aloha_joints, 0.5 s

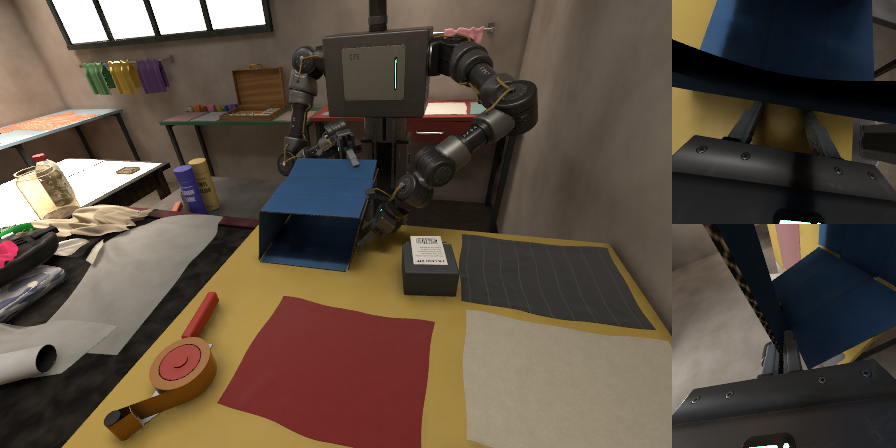R joints 23 13 -78 135 65 -55 -102, 449 17 998, 82 53 -23, -26 -2 -97, 3. L joints 78 27 -109 85 -30 12 60, 557 66 824, 2 -64 -76, -100 -3 0, 60. Torso joints 749. Base. Camera 1287 268 1366, -78 -31 -54, -32 94 -8
[1.357, 0.479, -1.904, 1.476, -0.522, 0.215, 1.050, 0.54, 0.401, 0.222, -1.364, 2.363, 1.134, -0.956, -1.783, 0.03, 0.749, 0.000, 0.000, 0.000]

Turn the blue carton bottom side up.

[1.357, 0.478, -1.904, 1.475, -0.522, 0.216, 1.049, 0.54, 0.412, 0.262, -1.359, 2.394, 1.121, -0.978, -1.757, 0.00, 0.749, 0.000, 0.000, 0.000]
